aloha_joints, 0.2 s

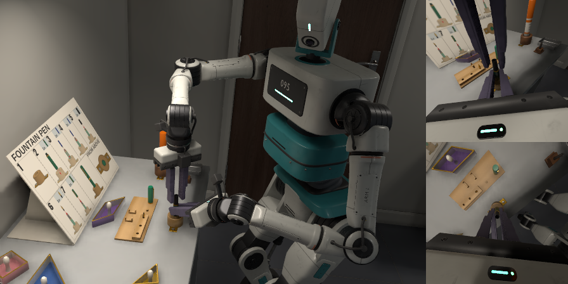R joints 87 7 -94 79 -93 85 149, 473 16 99, 0 0 -100, -97 -22 0, 26. L joints 10 28 -29 108 -116 48 -39, 472 18 53, 41 -78 -47, -89 -46 0, 15. Torso joints 338. Camera 779 942 782, -36 -82 -45, -93 37 7
[0.174, 0.492, -0.505, 1.885, -2.019, 0.839, -0.677, 0.11, 1.511, 0.126, -1.635, 1.372, -1.617, 1.492, 2.595, 0.20, 0.338]

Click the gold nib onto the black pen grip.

[0.174, 0.491, -0.505, 1.884, -2.019, 0.840, -0.676, 0.00, 1.521, 0.128, -1.629, 1.375, -1.610, 1.501, 2.596, 0.20, 0.338]
